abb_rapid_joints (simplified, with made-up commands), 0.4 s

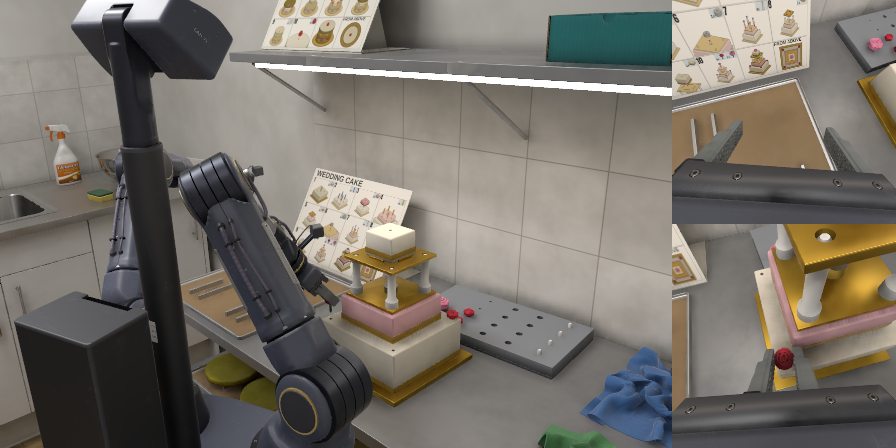R joints -82 56 -49 100 -21 41 88, 467 24 156, 56 -32 -76, -50 -87 0, 22. L joints 10 39 -10 62 27 56 -74, 671 311 205, 49 -42 -77, -65 -76 0, 100. Torso joints 531. Base. Camera -573 -590 749, 82 47 -33, 48 -87 -3
T_ROB_R: MoveAbsJ [-81.8,56.5,-49.2,100.2,-20.9,40.6,87.7], v10, fine, tool0;
T_ROB_R: g_MoveTo 22.0;
T_ROB_L: MoveAbsJ [10.1,39.2,-10.4,61.7,27.1,55.5,-73.7], v10, fine, tool0;
T_ROB_L: g_MoveTo 100.3;
Set_torso [530.9];
Set_base [0.0,0.0,0.0];

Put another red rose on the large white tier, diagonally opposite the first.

T_ROB_R: MoveAbsJ [-81.6,58.3,-48.7,100.8,-20.6,38.8,88.9], v40, fine, tool0;
T_ROB_R: g_MoveTo 18.3;
Set_base [0.1,0.2,0.0];
